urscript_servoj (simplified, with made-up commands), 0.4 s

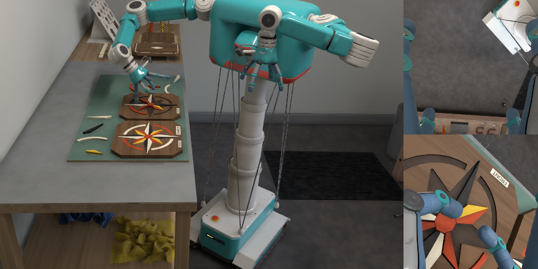R joints 48 72 -67 93 125 -76 -16, 354 -311 90, -37 56 -74, 84 55 0, 26, tips 0 -19 111, 93 0 111, 0 20 111, -96 0 108. L joints 79 58 -54 113 -81 103 -18, 402 208 293, 0 0 -100, 0 -100 0, 126, tips 0 73 123, 73 0 123, 0 -73 123, -73 0 123. Torso joints 540. Base. Camera 1548 732 793, -73 -47 -50, -57 82 5
right: servoj([0.8313, 1.2610, -1.1623, 1.6243, 2.1832, -1.3277, -0.2777])
right: rq_move(203)
right: set_thumb([0.000, -0.019, 0.111])
right: set_index([0.093, 0.000, 0.111])
right: set_middle([0.000, 0.020, 0.111])
right: set_ring([-0.096, 0.000, 0.108])
left: servoj([1.3794, 1.0123, -0.9473, 1.9684, -1.4149, 1.7984, -0.3086])
left: rq_move(0)
left: set_thumb([0.000, 0.073, 0.123])
left: set_index([0.073, 0.000, 0.123])
left: set_middle([0.000, -0.073, 0.123])
left: set_ring([-0.073, 0.000, 0.123])
set_torso([0.540])
set_base([0.000, 0.000, 0.0000])

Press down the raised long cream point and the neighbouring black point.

right: servoj([0.8181, 1.2330, -1.1641, 1.5728, 2.2125, -1.3596, -0.3269])
right: set_index([0.097, 0.000, 0.108])
right: set_ring([-0.095, 0.000, 0.109])
left: servoj([1.3830, 1.0064, -0.9493, 1.9591, -1.4153, 1.8011, -0.3111])
